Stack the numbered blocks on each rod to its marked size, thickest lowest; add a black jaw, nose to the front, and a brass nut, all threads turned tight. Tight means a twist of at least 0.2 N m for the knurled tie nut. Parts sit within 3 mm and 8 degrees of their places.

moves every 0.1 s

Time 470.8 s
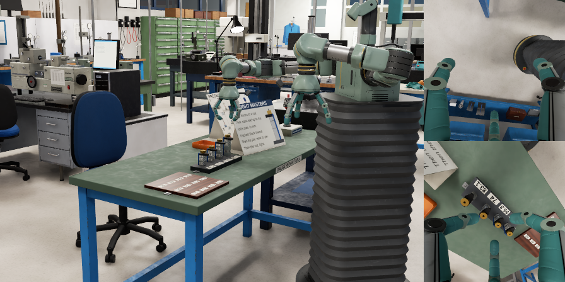C513 R520605793500600500468500405059t500462640i533519639m467519639e565552846 L577580654500600500488500599142t500582647i571459647m429459647e642532629

done
